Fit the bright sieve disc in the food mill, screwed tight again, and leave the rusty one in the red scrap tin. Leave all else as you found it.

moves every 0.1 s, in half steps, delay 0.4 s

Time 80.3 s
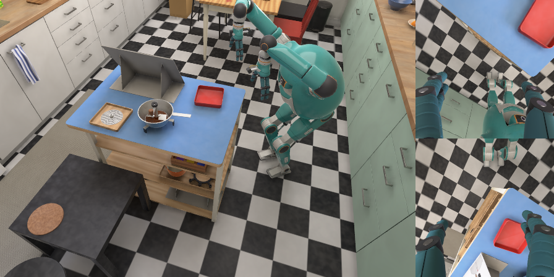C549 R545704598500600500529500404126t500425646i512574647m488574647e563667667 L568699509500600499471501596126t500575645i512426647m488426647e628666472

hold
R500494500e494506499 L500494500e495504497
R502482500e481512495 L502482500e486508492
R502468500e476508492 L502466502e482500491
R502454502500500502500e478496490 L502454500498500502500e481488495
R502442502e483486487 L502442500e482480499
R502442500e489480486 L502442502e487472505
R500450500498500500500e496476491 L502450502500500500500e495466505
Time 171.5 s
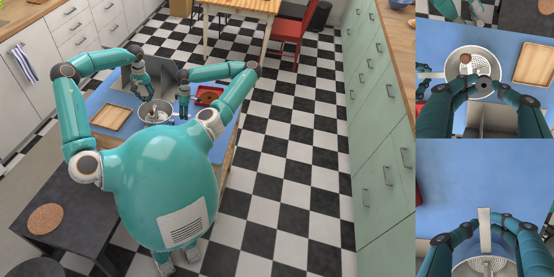C549 R478733493500600500488500401017t500482645i512517645m488517646e553667496 L431706496500600499401500513020t500519645i512482646m488482646e383638440

hold
hold
L500506500502498500500
L502512498502494500500
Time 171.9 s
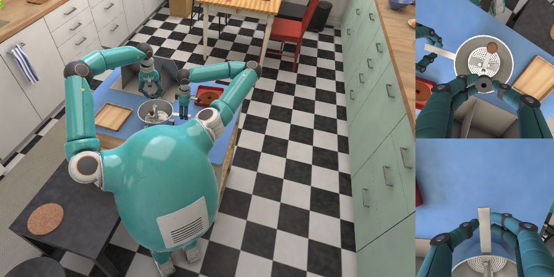C549 R478733493500600500488500401017t500482645i512517645m488517646e553667496 L439706499500600500401500483020t500519645i512482646m488482646e391638442

L501522496500488500500
L501532496500484500500
L503536495500486500500
L502532498500490500500
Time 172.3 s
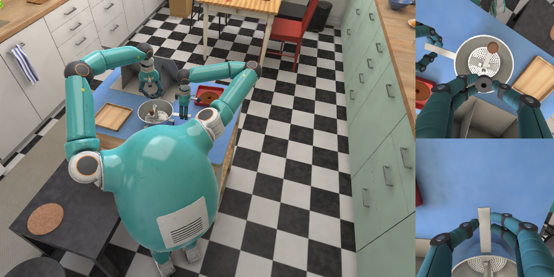C549 R478733493500600500488500401017t500482645i512517645m488517646e553667496 L439707499500600500402500482020t500519645i512482646m488482646e391638442

L500526500
L500520500
L502514500
L500510498
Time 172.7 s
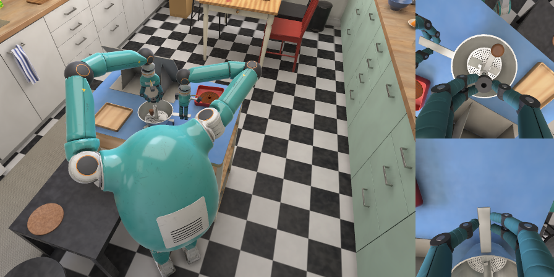C549 R478733493500600500488500401017t500482645i512517645m488517646e553667496 L439713499500600500404500473020t500519645i512482646m488482646e391639442

L500504500
hold
hold
L498502500500550500500t500481493i500515495m500515495
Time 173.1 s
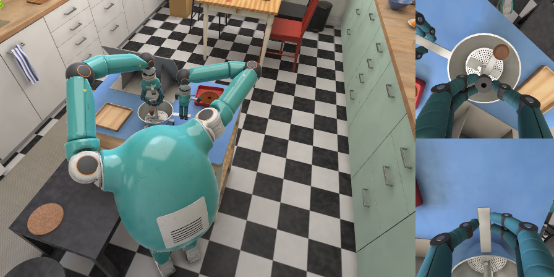C549 R478733493500600500488500401017t500482645i512517645m488517646e553667496 L439717498500600500404500471020t500519645i512482646m488482646e391640444

L498502502500600500500t500472486i500522491m500523491
L498502502500620500500t500470485i500524490m500524490
L500502502500620500500
L500502502502620500500
L500502502502622500500
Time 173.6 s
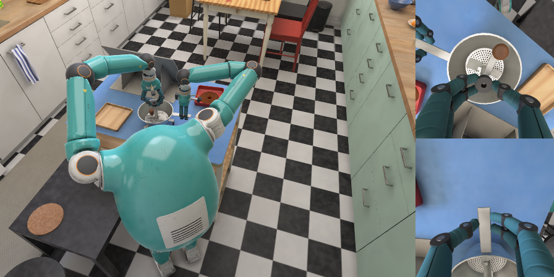C549 R478733493500600500488500401017t500482645i512517645m488517646e553667496 L439718498500600500401500484020t500519645i512482646m488482646e390641444

L500502502502622500500e493518507
L502502502502622500500
L502502500502622502500
L502502500502622500500
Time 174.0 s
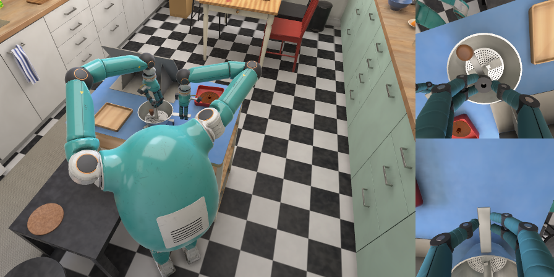C549 R478733493500600500488500401017t500482645i512517645m488517646e553667496 L439718499500600500425500567019t500518645i512482646m488483646e387648446

Rt500511496i500489495m500493498 L502502500500622500500
L502502500502622500500
L502502500502622500500
L500502498502622500500
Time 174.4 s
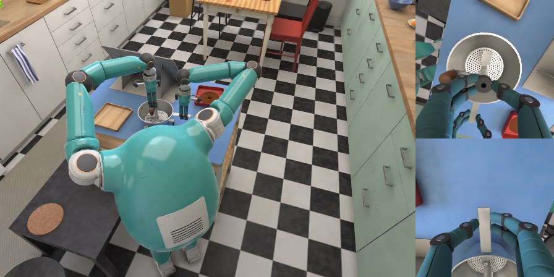C549 R478733493500600500488500401017t500482645i512516645m488517646e553667496 L440718499500600500506500600019t500518645i512482646m488483646e385652448

L500502498502620500500
L500502498502622500500
L500502498500622500500e496512503
L500502498500622500500
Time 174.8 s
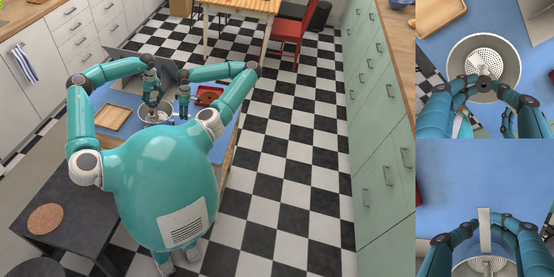C549 R478733493500600500488500401017t500482645i512516645m488516646e553667496 L440718499500600500582500557019t500518645i512482646m488483646e383657449

L500502500500620500500
L498502500500622498500
L498502500500622498500
L498502500502620498500
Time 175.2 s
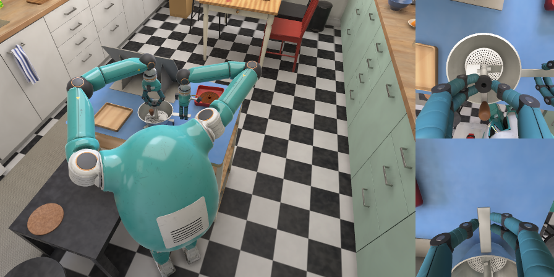C549 R478733493500600500488500401017t500482645i512516645m488517646e553667496 L440718498500600500596500471019t500518645i512482646m488483646e382661450

L498502500502622500500
L498502500500614500500t500477490i500518493m500518493
L500502500500572500500t500492497i500507498m500507498
L500502500t500501500i500499500m500499500
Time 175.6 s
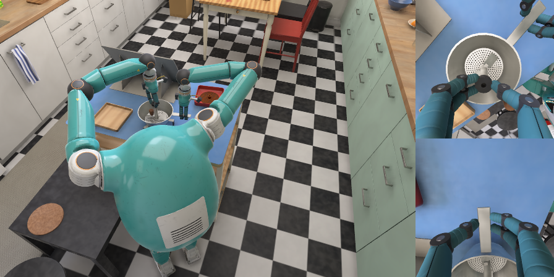C549 R478733493500600500488500401017t500482645i512516645m488517646e553667496 L440718498500600500538500407019t500518645i512482646m488483646e381664451

Lt500502500i500498500m500498500
Lt500503500i500497500m500497500
Lt500503500i500496500m500496500
Lt500504500i500495500m500494500
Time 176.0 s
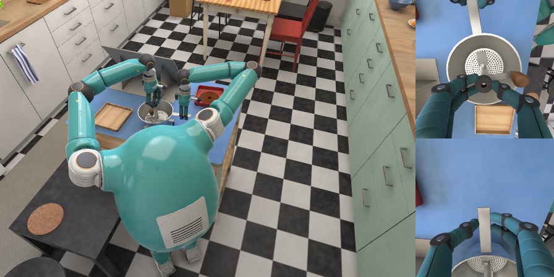C549 R478733493500600500488500401017t500482645i512516645m488517646e553667496 L439718498500600500464500407020t500519645i512482646m488482646e381667451

Li500497500m500496500
hold
hold
L500500500500492500500
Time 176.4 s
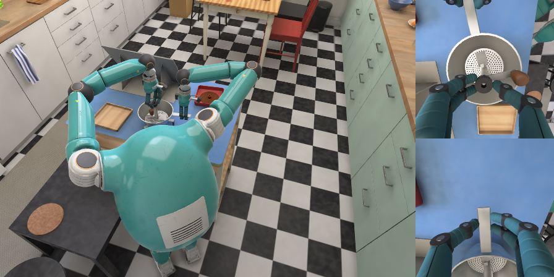C549 R478733493500600500488500401017t500482645i512516645m488517646e553667496 L439718498500600500463500407027t500523645i512478646m488479647e381667451

L500500500500450500500e504488499
L500500500498406500500
L502498500498384500500
L502500502500380500500
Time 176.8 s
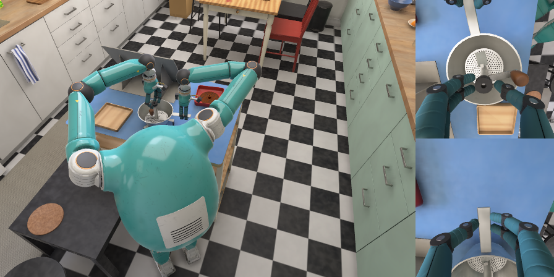C549 R478733493500600500488500401017t500482645i512516645m488517646e553667496 L439718498500600500463500407033t500525645i512475646m488475647e381667451

L502500502500378500500
L500500502500380500500
L500498502498380500500
L502498502498378500500
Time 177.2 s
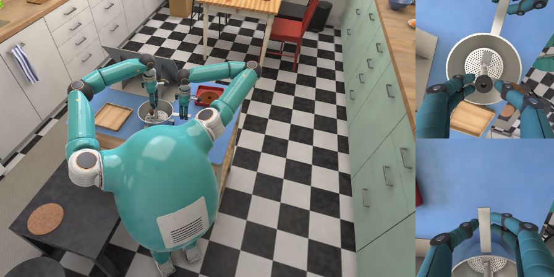C549 R478733493500600500488500401017t500482645i512516645m488517646e553667496 L440718498500600500519500402033t500526645i512475646m488475647e381665451

L502500502500378500500e507478497
L500500502500380500500
L498498500498380500500
L498500500498378500500
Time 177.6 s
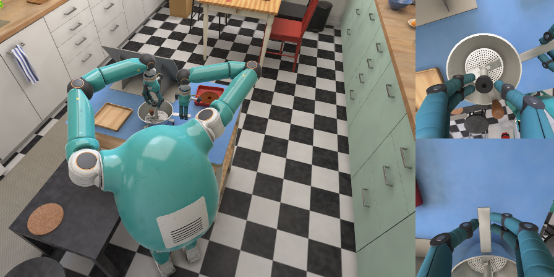C549 R478733493500600500488500401017t500482645i512516645m488517646e553667496 L440718498500600500589500454033t500526645i512475646m488475647e382662450

L498500502500378500500
L498500502500378500500
L498498500498380500500
L498500500498380500500e511472492
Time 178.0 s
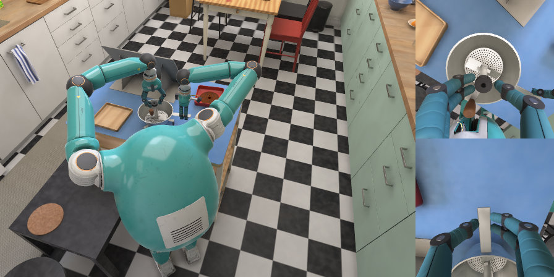C549 R478733493500600500488500401017t500482645i512516645m488517646e553667496 L440718499500600500591500540033t500526645i512475646m488475647e383658449

L498500500498378500500
L498498500498378500500
L498500498498380500500
L498500498500380500500
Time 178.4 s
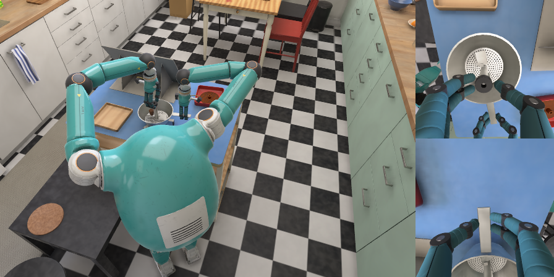C549 R478733493500600500488500401017t500482645i512516645m488517646e553667496 L440718499500600500525500597033t500526645i512475646m488475647e384654448

L500500498500378500500
L500498498498388500500t500496500i500504500m500504500
L500498498498430500500t500495500m500505500
L500500500500474500500i500504500m500505500
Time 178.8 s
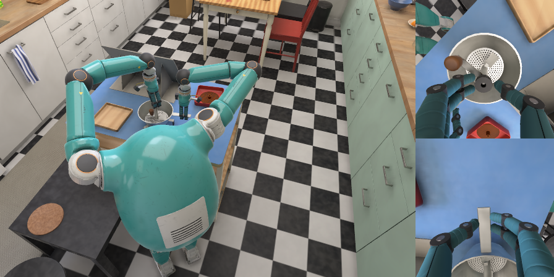C549 R478733493500600500488500401017t500482645i512516645m488517646e553667496 L439718499500600500440500580033t500526645i512475646m488475647e386648447

Lt500495500i500504500m500505500
L498500500500500500500t500498500i500504500m500505500
Lt500501500i500501500m500501500
Lt500489496i500508498m500509497
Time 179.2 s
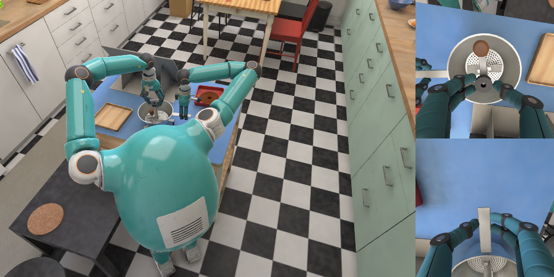C549 R478733493500600500488500401017t500482645i512516645m488517646e553667496 L439718499500600500402500518028t500523645i512478646m488478647e389644445

Lt500477490i500517494m500518493
L500500500500508500500t500469484i500524490m500525489
L500500502500550500500t500471485
L500500502500594500500t500471485i500524490m500525489
L502500502502616500500
L502500502502622500500
